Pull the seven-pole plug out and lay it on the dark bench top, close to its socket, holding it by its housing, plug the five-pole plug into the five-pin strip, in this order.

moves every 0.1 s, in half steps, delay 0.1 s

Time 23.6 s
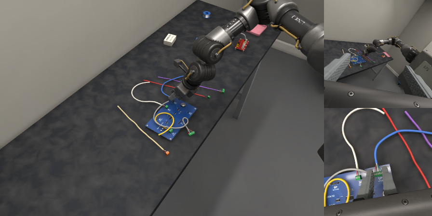C548 R514701446460588527556500583017e583604459 L529593260498507600595469504110e578626170

R500506500
R500506500
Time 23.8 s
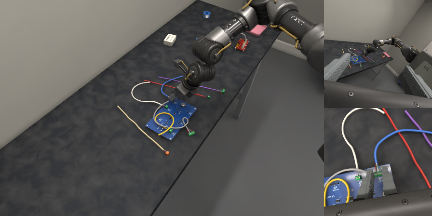C548 R514702446460588527557500582017e583604459 L529593260498507600595469504110e578626170

R501508501
R501508501
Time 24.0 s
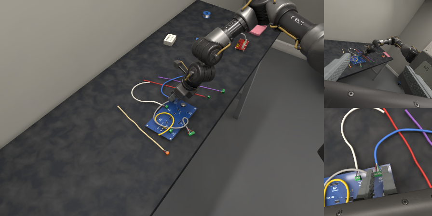C548 R514702446460588527557500582017e582605459 L529593260498507600595469504110e578626170

R500512500
R500514500
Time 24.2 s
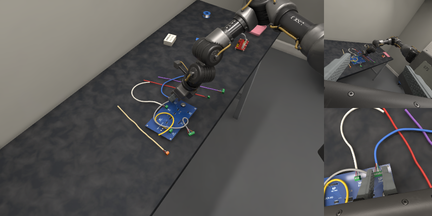C548 R514703446460587528557500582017e582605459 L529593260498507600595469504110e578626170

R500518500
R500520500
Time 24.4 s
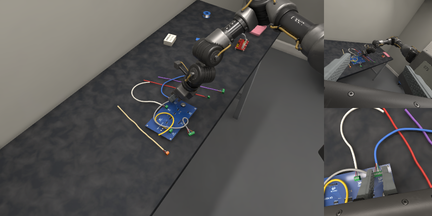C548 R514703446460587528557500582017e582605459 L529593260498507600595469504110e578626170

hold
R500518500
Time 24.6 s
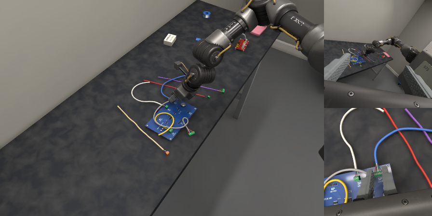C548 R514704446460587528557500582017e582605459 L529593260498507600595469504110e578626170

R500512500
R500506500
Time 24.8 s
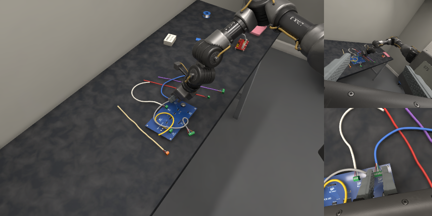C548 R514704446460587528557500582017e582605459 L529593260498507600595469504110e578626170

R500502500
R500498500
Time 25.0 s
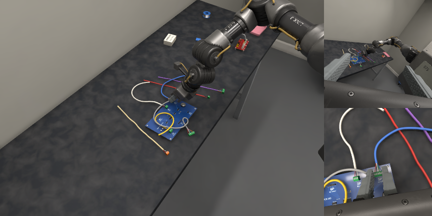C548 R514704446460587528557500582017e582605459 L529593260498507600595469504110e578626170

R500494500
hold
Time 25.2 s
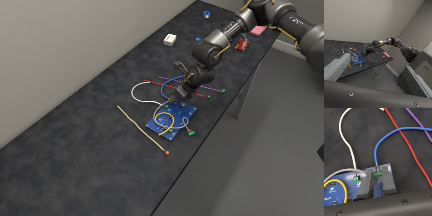C548 R514704446461588527557500582017e582605459 L528593260498507600595469504110e578626170

hold
hold
